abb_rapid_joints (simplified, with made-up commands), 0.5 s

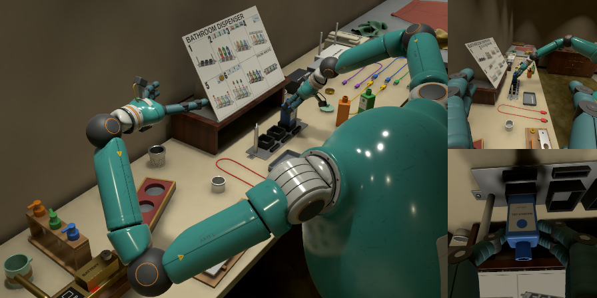R joints 106 77 -114 87 -86 23 110, 642 -363 98, 56 14 -82, -26 97 -1, 37, tips 0 -27 145, 12 27 146, -12 27 146. L joints 32 62 26 110 -48 71 -125, 427 259 422, 28 -96 -7, -96 -29 5, 126, tips 0 75 145, 12 -74 147, -12 -74 147. Torso joints 450. Base. Camera -485 842 969, 66 -52 -54, -62 -78 0
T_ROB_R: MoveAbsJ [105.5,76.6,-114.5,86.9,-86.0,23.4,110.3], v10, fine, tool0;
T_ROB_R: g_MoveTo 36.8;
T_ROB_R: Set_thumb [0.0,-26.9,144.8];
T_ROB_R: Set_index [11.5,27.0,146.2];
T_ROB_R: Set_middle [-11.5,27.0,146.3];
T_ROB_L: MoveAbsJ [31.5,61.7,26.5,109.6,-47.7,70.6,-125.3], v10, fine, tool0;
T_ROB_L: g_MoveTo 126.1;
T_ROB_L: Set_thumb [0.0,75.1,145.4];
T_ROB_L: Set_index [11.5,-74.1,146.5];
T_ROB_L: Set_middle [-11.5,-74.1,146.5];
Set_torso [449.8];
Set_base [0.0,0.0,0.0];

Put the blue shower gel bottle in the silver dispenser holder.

T_ROB_R: MoveAbsJ [105.9,77.1,-114.5,87.5,-86.3,23.7,110.4], v10, fine, tool0;
T_ROB_R: g_MoveTo 47.3;
T_ROB_R: Set_thumb [0.0,-32.8,145.1];
T_ROB_R: Set_index [11.5,30.7,146.5];
T_ROB_R: Set_middle [-11.5,31.8,146.5];
Set_base [-0.1,0.2,0.0];
